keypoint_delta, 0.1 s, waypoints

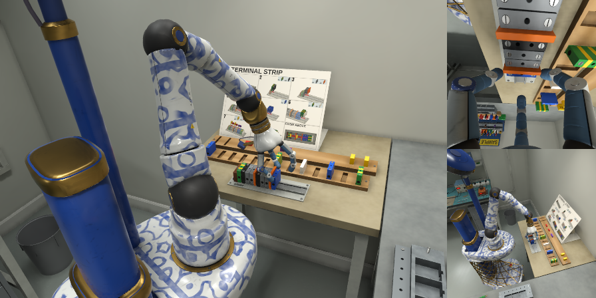R 126 605 855, 34 92 -16, 76 -17 62, 64, tips 0 -44 147, 37 23 147, -30 17 145. Base. Camera 675, -5 51 86, 100 9 0

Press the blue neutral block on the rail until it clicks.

R533482511460510524448522552t500500500i500499500m493504501 B500500500
